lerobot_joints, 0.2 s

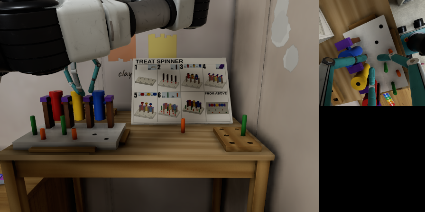R joints 114 47 -84 128 -74 101 131, 354 -135 170, 9 -8 -99, -66 74 -12, 28, tips 0 -20 200, 18 10 199, -18 10 199. Torso joints 281. Camera -298 -439 287, 97 9 -24, 9 -100 -1
{"j1.pos": 113.7, "j2.pos": 47.4, "j3.pos": -84.0, "j4.pos": 128.4, "j5.pos": -74.2, "j6.pos": 101.0, "j7.pos": 130.5, "grip.pos": 16, "thumb_x.pos": 0.0, "thumb_y.pos": -19.9, "thumb_z.pos": 199.5, "index_x.pos": 17.8, "index_y.pos": 10.1, "index_z.pos": 199.0, "middle_x.pos": -17.6, "middle_y.pos": 10.2, "middle_z.pos": 199.2, "t1.pos": 280.9}

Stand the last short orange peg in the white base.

{"j1.pos": 112.5, "j2.pos": 58.8, "j3.pos": -82.7, "j4.pos": 126.7, "j5.pos": -75.3, "j6.pos": 103.9, "j7.pos": 119.8, "grip.pos": 16, "thumb_x.pos": 0.0, "thumb_y.pos": -20.1, "thumb_z.pos": 199.6, "index_x.pos": 17.8, "index_y.pos": 10.2, "index_z.pos": 198.9, "middle_x.pos": -16.9, "middle_y.pos": 9.5, "middle_z.pos": 199.1, "t1.pos": 280.8}
